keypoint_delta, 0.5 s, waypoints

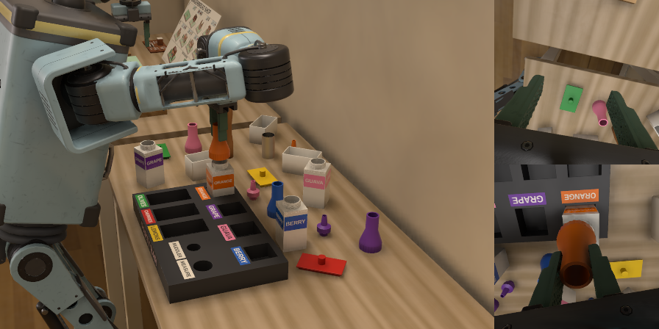R -71 625 1486, 1 100 -1, -48 1 88, 28. L -347 537 1981, -1 100 0, 95 1 32, 71. Base. Camera 829, 0 43 90, 100 1 0

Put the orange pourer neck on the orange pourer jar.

R500500504498501507502500499 L500500500499499500499499500 B500500500
